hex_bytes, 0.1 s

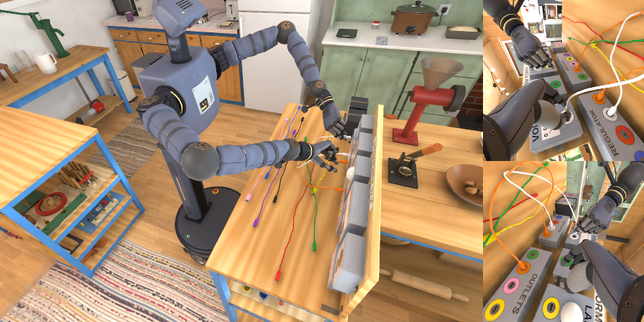R 292 658 622, 76 58 -31, 38 0 92, 12, tips 15 27 124, 15 66 125, 6 43 74, -10 40 66, -21 39 59. L 372 657 784, 72 61 -33, 41 0 91, 1, tips 15 -36 124, 16 -59 125, 7 -45 63, -10 -43 56, -22 -42 51. Base. Camera 1691, -5 70 71, 100 7 0

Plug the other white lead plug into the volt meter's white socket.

800800800800800800DF08008008008008008008008008008008008008008008007F180B81F800800800FFF800800800800800800800800800800800800800800800800800800
